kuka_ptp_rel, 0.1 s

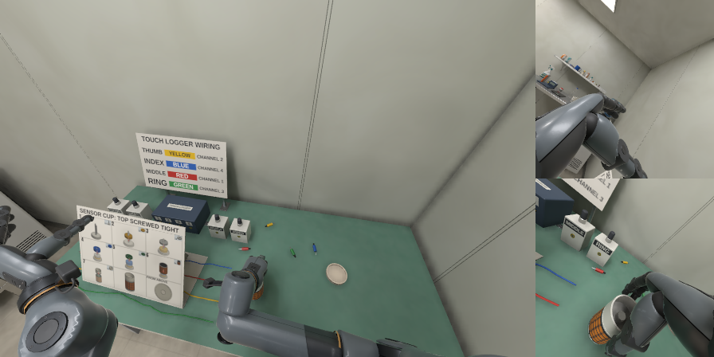R joints 11 14 -65 100 -22 -95 93, 414 1 103, 0 -1 -100, 89 -45 0, 79, tips 17 -1 123, 28 94 125, 6 94 125, -13 40 66. L joints -34 15 -1 137 -78 -43 154, 429 387 469, 99 12 -3, 10 -92 -38, 96, tips 17 13 122, 29 -106 124, 6 -107 125, -18 -107 121. Torso joints 794. Base. Camera 134 -11 778, 75 -10 -65, -13 -99 0

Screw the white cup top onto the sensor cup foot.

R: PTP_REL {A1 1.27, A2 4.86, A3 -0.95, A4 3.10, A5 3.45, A6 7.02, A7 -7.32}
L: PTP_REL {A1 -0.03, A2 0.01, A3 0.02, A4 0.00, A5 -0.01, A6 0.02, A7 0.05}
